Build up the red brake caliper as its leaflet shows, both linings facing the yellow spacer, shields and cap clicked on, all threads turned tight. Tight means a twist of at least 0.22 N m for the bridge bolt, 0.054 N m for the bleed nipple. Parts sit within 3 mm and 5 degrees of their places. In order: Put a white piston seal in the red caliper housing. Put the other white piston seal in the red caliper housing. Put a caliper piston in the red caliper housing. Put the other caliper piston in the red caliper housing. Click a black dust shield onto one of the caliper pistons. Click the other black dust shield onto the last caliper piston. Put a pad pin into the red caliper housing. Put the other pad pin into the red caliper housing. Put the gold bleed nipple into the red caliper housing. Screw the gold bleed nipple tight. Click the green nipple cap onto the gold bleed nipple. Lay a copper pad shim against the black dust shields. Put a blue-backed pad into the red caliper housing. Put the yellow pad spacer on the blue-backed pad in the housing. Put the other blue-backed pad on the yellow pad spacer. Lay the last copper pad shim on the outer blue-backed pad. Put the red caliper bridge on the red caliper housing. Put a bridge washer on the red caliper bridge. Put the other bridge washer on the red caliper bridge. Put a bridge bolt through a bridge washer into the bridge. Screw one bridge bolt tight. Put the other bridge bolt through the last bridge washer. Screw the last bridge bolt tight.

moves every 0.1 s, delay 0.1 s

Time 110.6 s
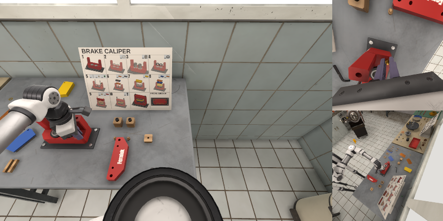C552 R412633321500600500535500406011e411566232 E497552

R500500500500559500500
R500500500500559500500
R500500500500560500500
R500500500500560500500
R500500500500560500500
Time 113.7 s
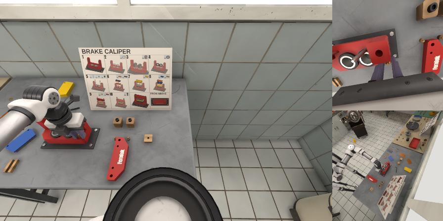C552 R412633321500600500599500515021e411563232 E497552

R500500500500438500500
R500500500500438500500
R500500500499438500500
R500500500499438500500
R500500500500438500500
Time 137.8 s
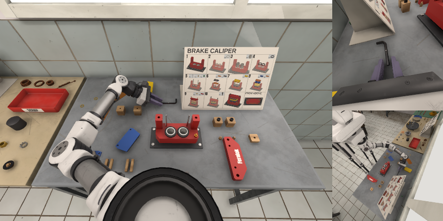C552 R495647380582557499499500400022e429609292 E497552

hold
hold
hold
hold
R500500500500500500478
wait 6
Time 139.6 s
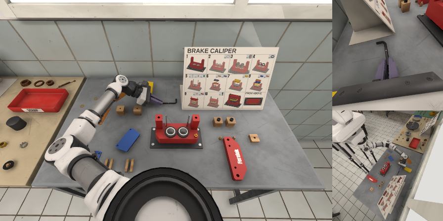C552 R495647379582557499499500400008e427605292 E497552

Re494465509
Re496465509
Re498466509
R499500500e500474508
Re501487505
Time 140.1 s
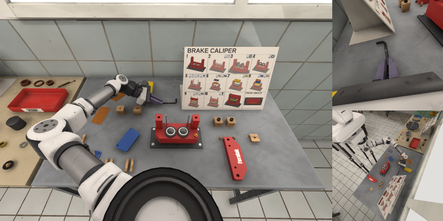C552 R495646379582557499499500400008e425588296 E497552

hold
hold
hold
R501493501
R501486503
R503483507
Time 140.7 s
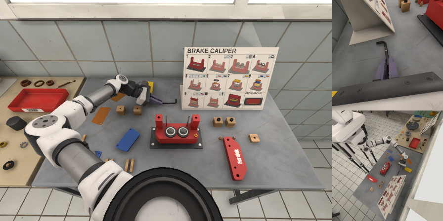C552 R495646380582557499499500400008e425585297 E497552

R505486512
R509492519501500500500
R512496527501499500500
R516499537502498500500
R520500545503497500500
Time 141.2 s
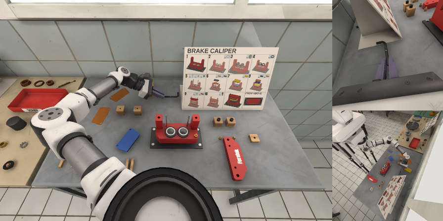C552 R498640387582557500499500400008e429583303 E497552

R522501548504497500500e534505534
R522500548504496500500
R523500545504497500500
R526501540
R531501529502498500500
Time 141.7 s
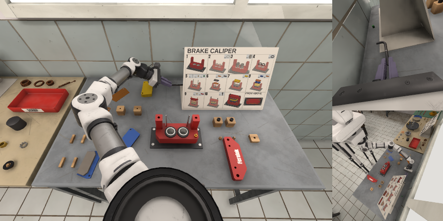C552 R509640410582557506504506400008e446586320 E497552

R535502517
R536501507
R537501503500500500500
R535502501
R530502501
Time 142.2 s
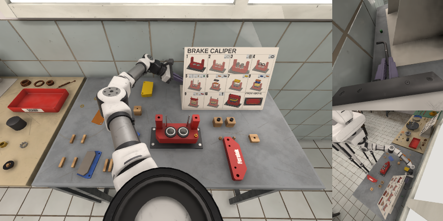C552 R526641419582557508505507400008e460588328 E497552

R518501500
hold
hold
hold
R508500501
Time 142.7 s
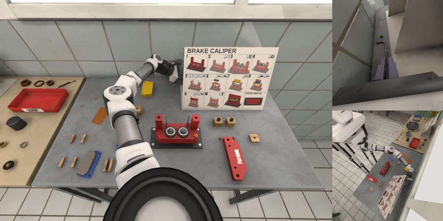C552 R534642419582557508505507400008e463588329 E497552

R515500501
R520500501e510497505
R520500502
R521500502
R520501502500499500500
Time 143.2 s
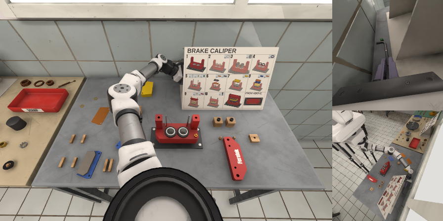C552 R541641419582557508505507400008e467587331 E497552

R520500501
R519500501
R516502501
R512504501
R506502501
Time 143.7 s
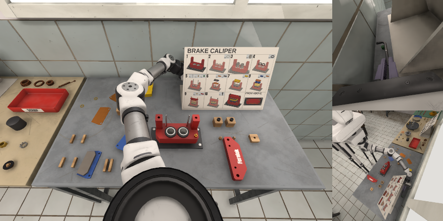C552 R550642420582557509506507400008e472588333 E497552

hold
R500503500
R500508500
R500510500
R500508500
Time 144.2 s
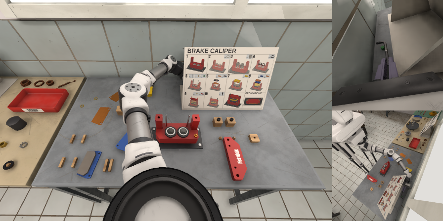C552 R553644420582557509506507400008e474589333 E497552

R499505499
hold
hold
hold
R497500500
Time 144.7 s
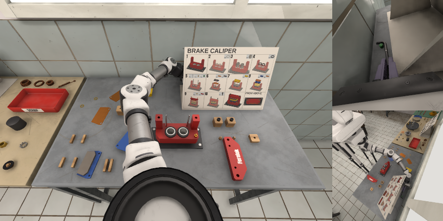C552 R553646420582557509506507400008e474591333 E497552

R493500500
R489498500500500501500
R486497500499500504500
R483495500499500506500
R480494499500500507500
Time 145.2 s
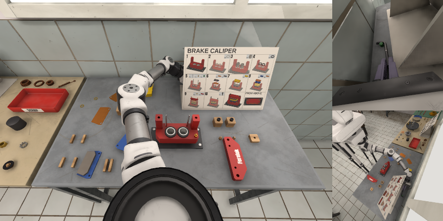C552 R548646420579560509506506400008e472589333 E497552

R476494499500500508500
R473495499499500508500
R472494500499500508500
R471494500499500508500e491482497
R472494499498500507500e494484499
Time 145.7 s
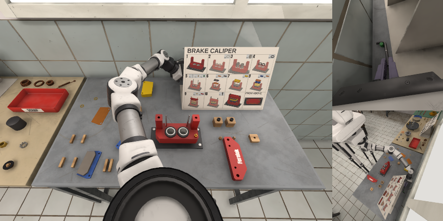C552 R535643420570571508505506400008e467582332 E497552

R472495499497500507500e497486500
R472496499497500506500
R472497499497499505500
R471496500497499505500
R472496499497499505500
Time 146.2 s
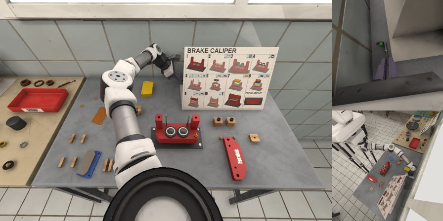C552 R521641419562578505506502400008e464575331 E497552

R472498499
R472499498499499502500
R473500496499496501500
R477499493499492501500
R479499490500488500500
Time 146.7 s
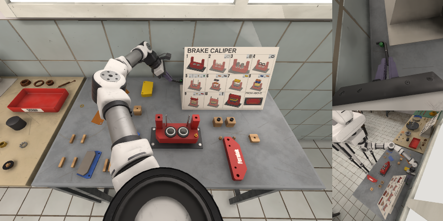C552 R507640418558581505510500400008e459573329 E497552

R480499488500485500500
R481500485500482500500
R482499482500481500500e469475474
R484499480500480500500e474470474
R485499480500480500500e480468475
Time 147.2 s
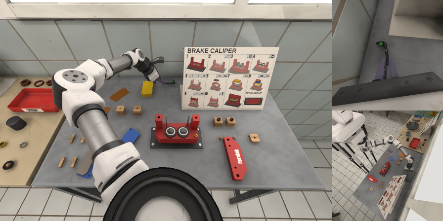C552 R498640412554581520535500406008e443564317 E497552

R487500479500480500500e486468478
R488499478500481500500e491467480
R489499478499482500500e495468482
R490499480499485500500e497474485
R494500487500491500500e497486490
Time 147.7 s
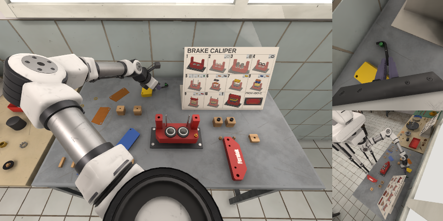C552 R491640400543582538567500426008e436548306 E497552

R496500494500496500500e497495494
R499500498
hold
hold
hold
R503495500
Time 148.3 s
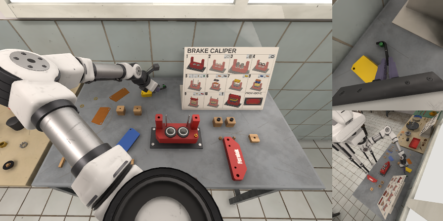C552 R489640397540582541571500430008e435544304 E497552

R507491499e500497498
R510487496e497497495
R510488491501503498500e490505491
R507492486502511495500e474531482
R502499482503521491500e464559477
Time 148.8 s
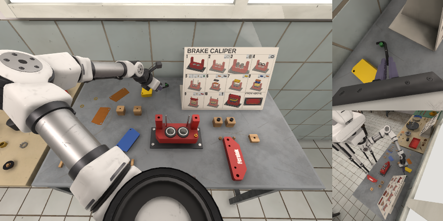C552 R493635396541581541570500429008e434543302 E497552

R498504483505528488500e466581478
R497507485506533485500e479584486
R500510485506535484500
R503510485506534485500
R506509483505527488500
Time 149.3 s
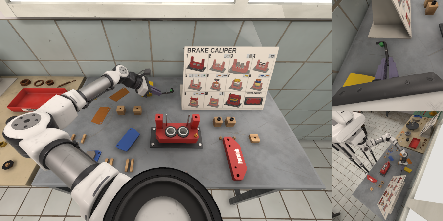C552 R493637387575565515522497403008e422578293 E497552

R507509482503519492500
R506511485502510496500
R504514490
R502516495
R500515498499500501515
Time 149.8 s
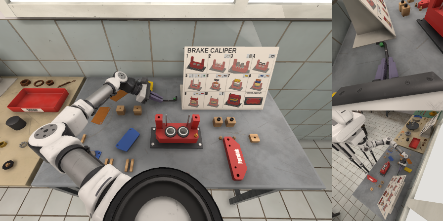C552 R495643380582557499499500400008e424591295 E497552

R500510500
R500504500500500500500
hold
hold
hold
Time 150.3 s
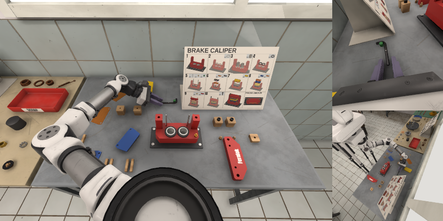C552 R495646379582557499499500400023e425593295 E497552

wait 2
R500492501
R500484501500499500500
R501480504499498502500
R501483508498497504503
R503488516496492510500
R503493523494487516500
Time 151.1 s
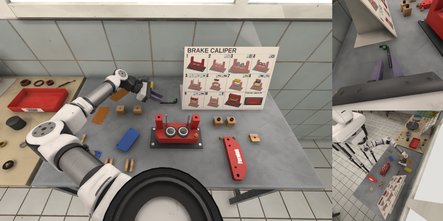C552 R495639381581559500501498400023e424588296 E497552

R503496528491482523500
R502497529489479527500e526435533
R501498529488478529500
R500497528489477530500
R500496528489477530500
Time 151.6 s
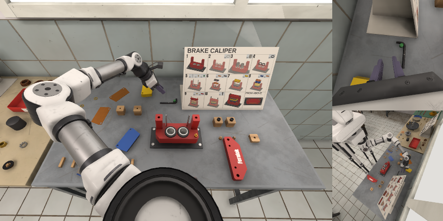C552 R497638394550586508534489407026e434563310 E497552

R501494528489477529500e561472538
R501496528491480525500e557493535
R502499526493484521500e552506530
R502507518495491512500
R503513510
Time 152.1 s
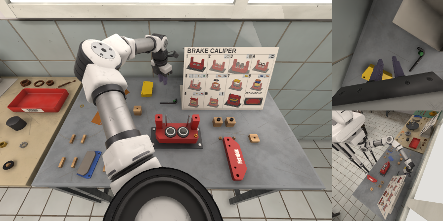C552 R497636408504600502568499427026e462551327 E497552

R500513504
R500506501
hold
R500500499500500501500
hold
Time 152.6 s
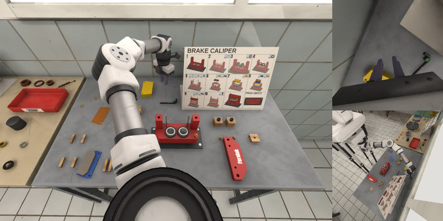C552 R498640411500600500570500429026e467555330 E497552

R500500500500500500500
R499499500500500500494
R498492497
R495485493
R488486483
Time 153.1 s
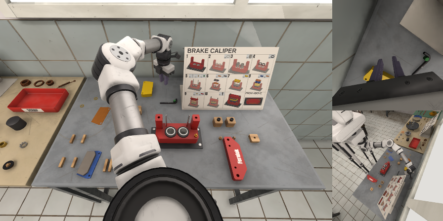C552 R498639411500600500570500429026e467554330 E497552

R484493472500501499500e468487481
R487497459501507497500e456488472
R496498451502515495500e451493467
R507498452503523494500e457497468
R518500460504528493500
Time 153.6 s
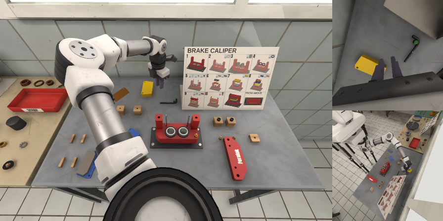C552 R492635398502600502565500424020e450547319 E497552

R530503474503528493500
R538506486503524493500
R540508495501515495500
R535509498
R522506500500501500500
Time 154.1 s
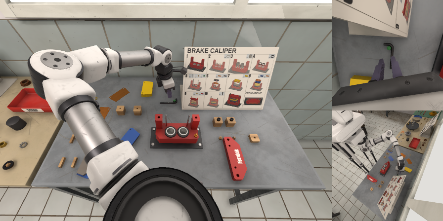C552 R507636383515599504526500404020e443550314 E497552

hold
hold
hold
hold
R500505500499509505500
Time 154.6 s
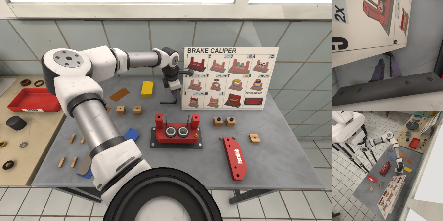C552 R512638383515599504525500403020e446551317 E497552

R500511500499517509500
R500515500498519511500
R499515500499516510500
R500514500499510506500
R500513499500504503480
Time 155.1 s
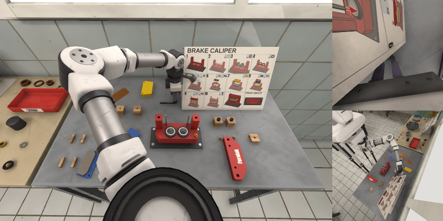C552 R512643383502600500502500400020e452553322 E497552

R500509499
hold
hold
hold
hold
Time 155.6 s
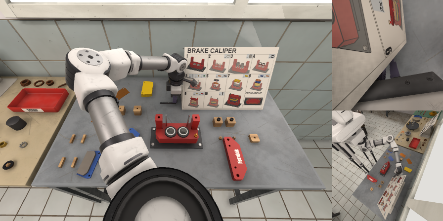C552 R512646383500600500499500400012e454554323 E497552

R497500503
R494499505
R492499506
R492499506
R490500506500504500500
R488500506500509500500
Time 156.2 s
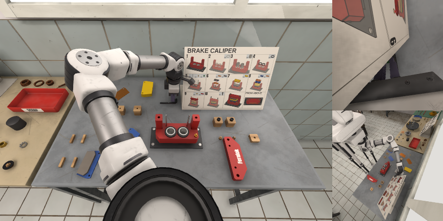C552 R509646385500600500499500400012e453555323 E497552

R487501506500512500500
R488501505500512500510
R492501503500508500508
hold
hold
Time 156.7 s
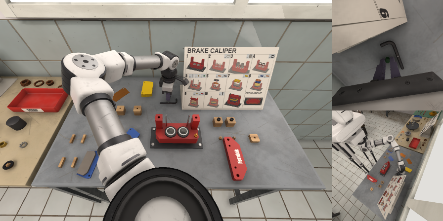C552 R504646387500600500483500401014e450556322 E497552

R500500500500500500500
R500503500
R500505500
R500505500
hold
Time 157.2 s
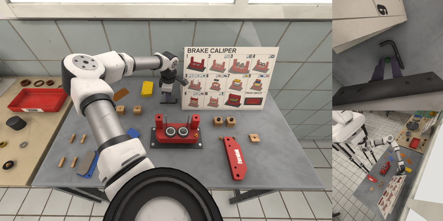C552 R504647387500600500482500402020e450557322 E497552

R500500500
R500499500500500500480
hold
R500500500
hold
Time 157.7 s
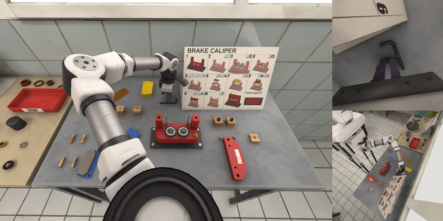C552 R504648387500600500482500402014e451557322 E497552

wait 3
R500495500
R500487500
R500475500
R500465499
R504457492
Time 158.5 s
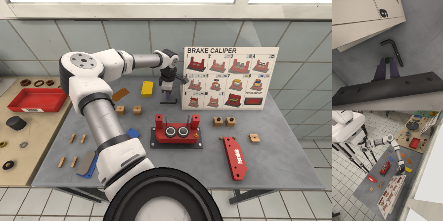C552 R504643387500600500482500402012e450555321 E497552

R508453482
R514455468e486483483
R518459456e480495482
R521465449e479503484
R523468446499502499500e485499486
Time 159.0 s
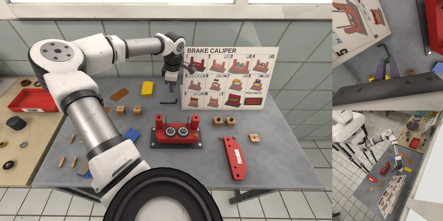C552 R509621376500600501482501402012e445545314 E497552

R524474443499516499500e489495487
R524479442499531500500e493494490
R524486444499542500500
R524492446499546500500
R523501446499544500500
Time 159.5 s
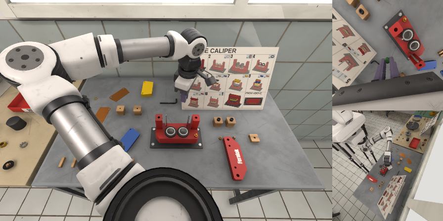C552 R520608348500600501448501415012e439543308 E497552

R522510447499537500500
R519524456499522500500
R514535467
R508540482
R504536492
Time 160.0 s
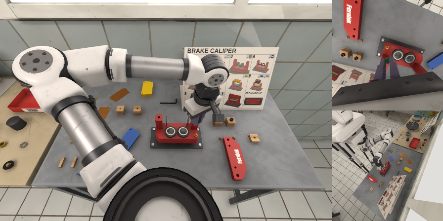C552 R529614326500600500413500451012e441548312 E497552

R501523497
hold
hold
hold
R500501500
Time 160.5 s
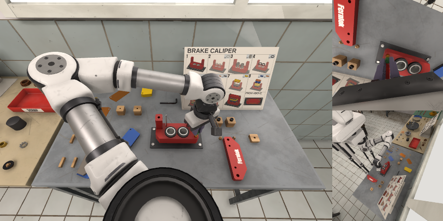C552 R531626322500600500413500451012e442552314 E497552

R500503500
R500505500500501500500
R500506500
R500506500
R500506500
